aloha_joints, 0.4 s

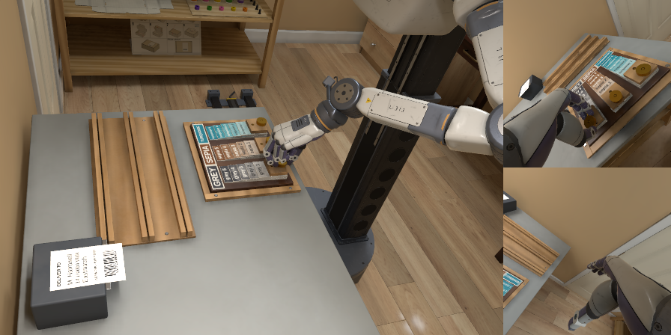R joints 92 41 -79 120 -118 92 -104, 520 -115 358, 0 0 -100, 100 0 0, 96, tips 15 -12 123, 21 106 124, 4 106 125, -13 107 122, -28 104 102. L joints 24 68 -70 129 9 -54 68, 380 234 47, 0 0 -100, -98 21 0, 19, tips 16 -29 124, 24 -63 125, 6 -63 125, -10 -40 65, -22 -39 58. Torso joints 806. Camera 799 936 731, -33 -67 -67, -94 29 17
[0.418, 1.184, -1.219, 2.247, 0.158, -0.941, 1.191, 0.19, 0.016, -0.029, 0.124, 0.024, -0.063, 0.125, 0.006, -0.063, 0.125, -0.010, -0.040, 0.065, -0.022, -0.039, 0.058, 1.612, 0.723, -1.379, 2.093, -2.066, 1.600, -1.823, 1.00, 0.015, -0.012, 0.123, 0.021, 0.106, 0.124, 0.004, 0.106, 0.125, -0.013, 0.107, 0.122, -0.028, 0.104, 0.102, 0.806]

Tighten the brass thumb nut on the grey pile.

[0.706, 1.273, -1.450, 2.116, 0.760, -0.496, 0.293, 0.02, 0.018, -0.062, 0.110, 0.021, -0.045, 0.118, 0.005, -0.047, 0.118, -0.010, -0.040, 0.060, -0.021, -0.040, 0.054, 1.610, 0.724, -1.379, 2.093, -2.068, 1.598, -1.823, 1.00, 0.015, -0.012, 0.123, 0.021, 0.106, 0.124, 0.004, 0.106, 0.125, -0.013, 0.107, 0.122, -0.028, 0.104, 0.102, 0.807]
